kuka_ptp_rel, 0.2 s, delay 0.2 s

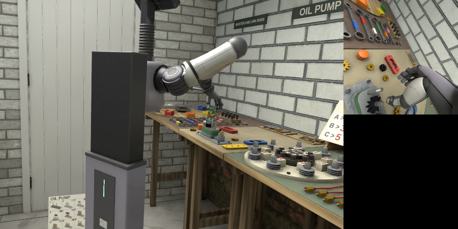R joints 135 40 43 128 -113 -64 99, 464 -116 985, 0 -7 -100, 98 -20 2, 46, tips 12 10 105, 18 69 106, 3 68 105, -11 68 102. Torso joints 776. Base. Camera -904 -886 1203, 78 60 -16, 61 -79 6

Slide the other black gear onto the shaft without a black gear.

PTP_REL {A1 -3.13, A2 -4.90, A3 0.71, A4 -7.61, A5 3.82, A6 -2.34, A7 3.28}
